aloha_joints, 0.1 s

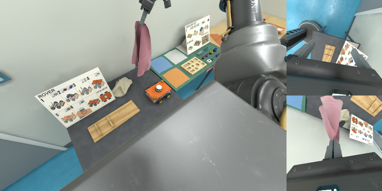R joints 121 45 -115 69 -73 27 78, 645 -421 1327, 28 24 -93, -64 77 0, 2. L joints 135 52 -132 116 -74 21 -118, 450 400 1256, 0 0 -100, 100 9 0, 110. Torso joints 937. Base. Head -36 58. Camera 107 -41 1619, 43 -31 -84, -58 -81 0
[2.357, 0.912, -2.312, 2.031, -1.298, 0.368, -2.058, 1.00, 2.104, 0.788, -2.010, 1.207, -1.272, 0.471, 1.353, 0.02, 0.937, 0.000, 0.000, 0.000, -0.624, 1.005]

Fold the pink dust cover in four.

[2.359, 0.914, -2.312, 2.035, -1.299, 0.368, -2.056, 1.00, 2.106, 0.791, -2.009, 1.212, -1.273, 0.469, 1.355, 0.00, 0.937, -0.001, 0.000, 0.000, -0.624, 1.005]
